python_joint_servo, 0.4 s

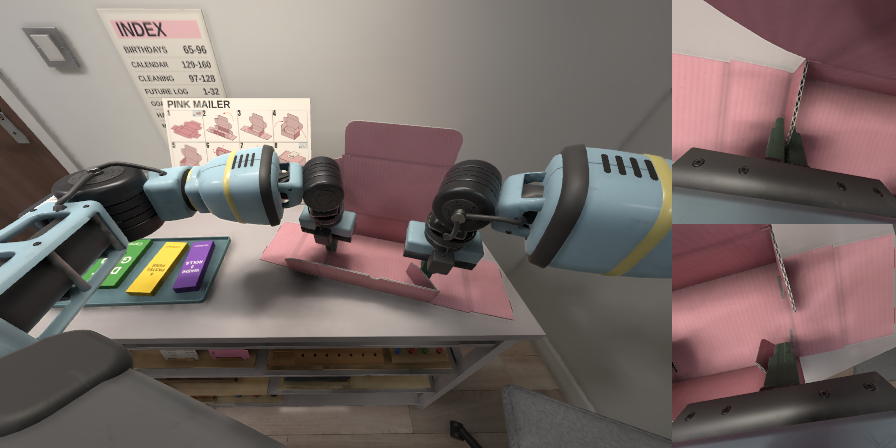R joints 134 20 -104 98 -88 77 -106, 526 -56 54, 15 0 -99, 5 -100 1, 0. L joints 116 36 -88 101 74 -85 67, 564 159 17, 22 1 -98, 3 -100 -1, 2. Torso joints 340. Base. Camera 214 27 427, 70 24 -67, 33 -95 0
right.servo_j([2.339, 0.354, -1.817, 1.712, -1.536, 1.345, -1.848])
right.gripper.move(0.000)
left.servo_j([2.031, 0.622, -1.544, 1.754, 1.291, -1.477, 1.167])
left.gripper.move(0.002)
torso.move(0.340)
base.move(0.000, 0.000, 0.000)

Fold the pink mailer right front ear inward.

right.servo_j([2.417, 0.360, -1.819, 1.800, -1.578, 1.336, -1.757])
left.servo_j([2.018, 0.615, -1.558, 1.743, 1.289, -1.472, 1.155])
left.gripper.move(0.000)
